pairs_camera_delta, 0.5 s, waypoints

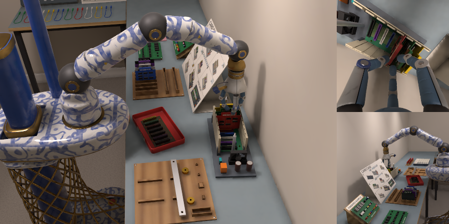R 256 -12 1395, 2 83 56, 0 -56 83, 21, tips 0 -17 146, 17 10 147, -15 9 146. Base. Camera 1003, -3 -78 -63

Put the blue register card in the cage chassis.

position x=-58 y=-72 z=+20 rotation rx=+0.8 ry=-0.6 rz=-0.6 grip=-1 thumb thumb_x=+0 thumb_y=+0 thumb_z=+0 index index_x=-2 index_y=-1 index_z=+0 middle middle_x=+0 middle_y=+1 middle_z=+0
